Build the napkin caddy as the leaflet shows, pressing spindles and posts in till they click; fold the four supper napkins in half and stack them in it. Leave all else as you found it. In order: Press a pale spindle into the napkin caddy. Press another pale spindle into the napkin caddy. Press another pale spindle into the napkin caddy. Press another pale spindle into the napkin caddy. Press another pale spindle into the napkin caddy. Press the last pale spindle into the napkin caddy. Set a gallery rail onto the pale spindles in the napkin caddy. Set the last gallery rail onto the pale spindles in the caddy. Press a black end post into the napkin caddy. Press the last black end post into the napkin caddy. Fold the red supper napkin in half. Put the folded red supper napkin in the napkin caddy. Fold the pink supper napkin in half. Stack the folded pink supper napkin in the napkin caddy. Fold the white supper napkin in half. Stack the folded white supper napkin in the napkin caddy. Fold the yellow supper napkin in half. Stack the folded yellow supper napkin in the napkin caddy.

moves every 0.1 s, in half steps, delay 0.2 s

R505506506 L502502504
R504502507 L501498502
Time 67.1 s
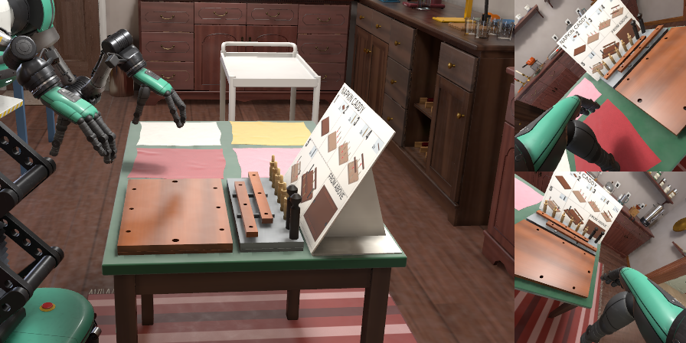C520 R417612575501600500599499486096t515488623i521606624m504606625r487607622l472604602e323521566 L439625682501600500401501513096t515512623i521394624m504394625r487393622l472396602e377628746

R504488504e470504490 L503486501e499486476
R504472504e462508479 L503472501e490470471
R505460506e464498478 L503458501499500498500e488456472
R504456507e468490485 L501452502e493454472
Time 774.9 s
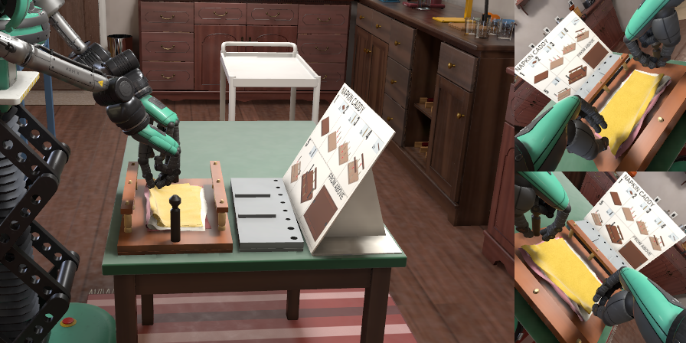C520 R451631588491600499592509538000t514535624i520550623m505550622r490538559l479537555e383542530 L446631633495600498403495523012t511473624i521446625m504446625r490462558l479463555e396600719

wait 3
R513506498
R515510499
R515512499
R515512499
R515512499
R515514499
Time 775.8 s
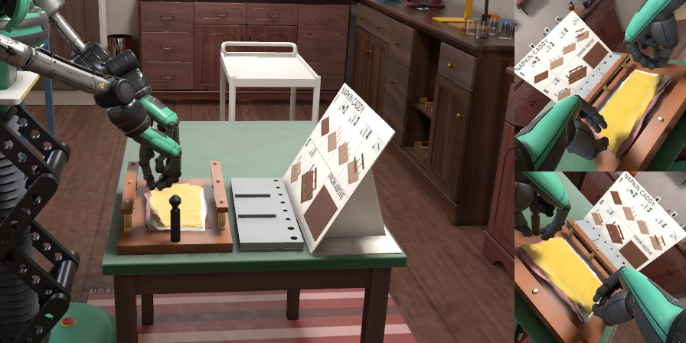C520 R452633588491600499592509538000t514535624i520550623m505550622r490538559l479537555e383544530 L446631633495600498403495523012t511473624i521446625m504446625r490462558l479463555e396600719

R517514498
R516514496
R516512496
R515512499
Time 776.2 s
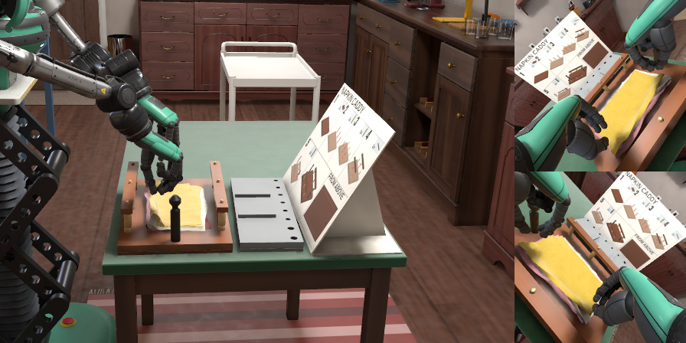C520 R453635588491600499592509538000t514535624i520550623m505550622r490538559l479537555e384547530 L446631633495600498403495523012t511473624i521446625m504446625r490462558l479463555e396600719

R515514499
R516514496499502498500
R514514497
R513514498
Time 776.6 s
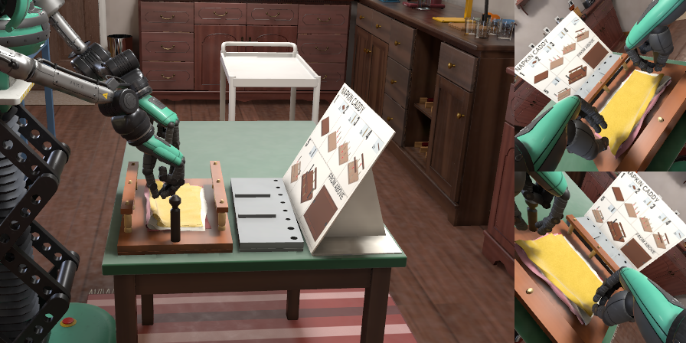C520 R454637588491600499592509538000t514535624i520550623m505550622r490538559l479537555e384550531 L446631633495600498403495523012t511473624i521446625m504446625r490462558l479463555e396600719

R512514496
R512514496
R510516497
R508516498
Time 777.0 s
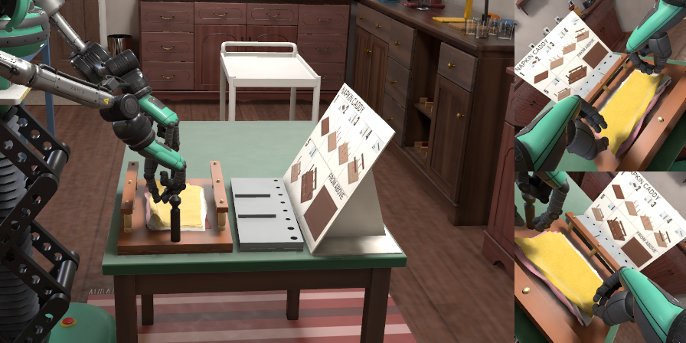C520 R454639588491600499592508538000t514535624i520550623m505550622r490538559l479537555e384551531 L446631633495600498403495523012t511473624i521446625m504446625r490462558l479463555e396600719

R508514498
R507514496
R507514496
R505514497
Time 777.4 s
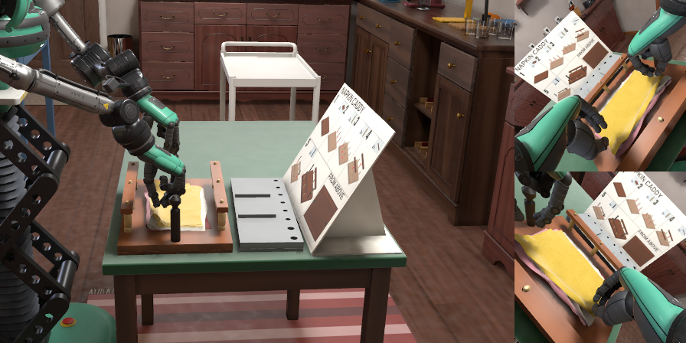C520 R454642588491600499592508538000t514535624i520550623m505550622r490538559l479537555e384553531 L446631633495600498403495523012t511473624i521446625m504446625r490462558l479463555e396600719

R505514497
R505514497
R504514496
R503514496
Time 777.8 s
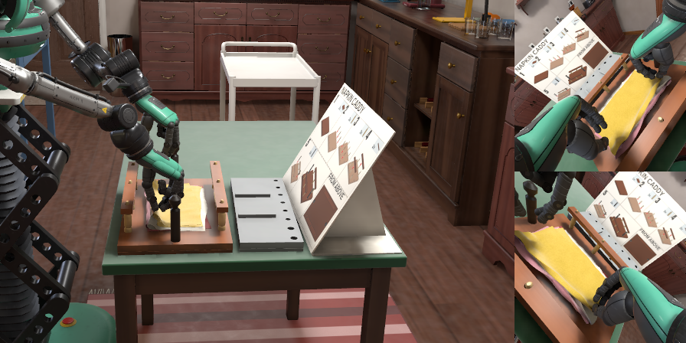C520 R453644588491600499592508538000t514535624i520550623m505550622r490538559l479537555e384554531 L446631633495600498403495523012t511473624i521446625m504446625r490462558l479463555e396600719

R505514497
R505514497
R507514496
R507514496
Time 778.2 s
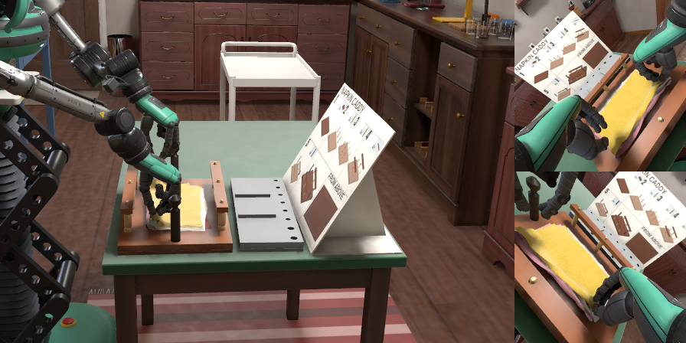C520 R452646588491600499592508538000t514535624i520550623m505550622r490538559l479537555e384554531 L446631633495600498403495523012t511473624i521446625m504446625r490462558l479463555e396600719

R507514496
R508512498
R510510497
hold
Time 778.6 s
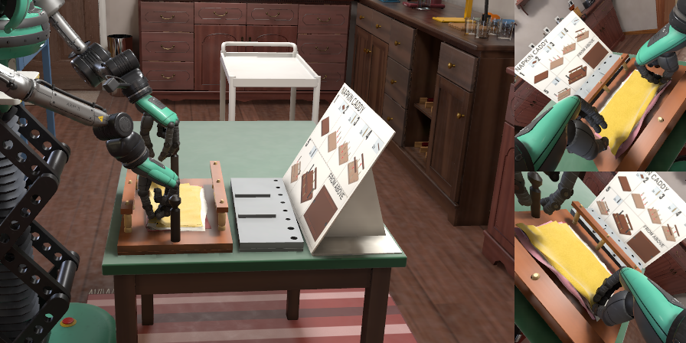C520 R451649587492600499592508538000t514535624i520550623m505550622r490538559l479537555e383555532 L446631633495600498403495523012t511473624i521446625m504446625r490462558l479463555e396600719

hold
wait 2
R510506497
hold
R510508497
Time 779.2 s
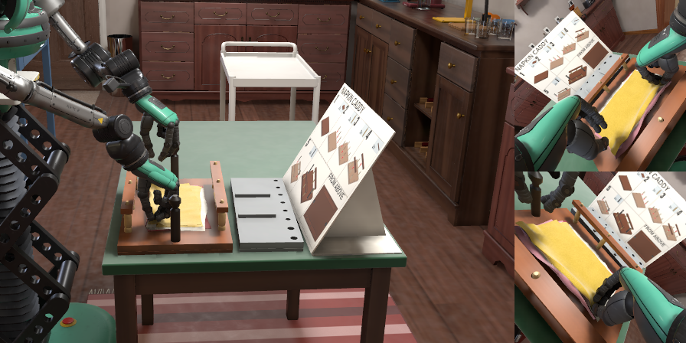C520 R451650587492600499592508538000t514535624i520550623m505550622r490538559l479537555e383556532 L446631633495600498403495523012t511473624i521446625m504446625r490462558l479463555e396600719

R510508497
R510510497
R510510497
R510510497
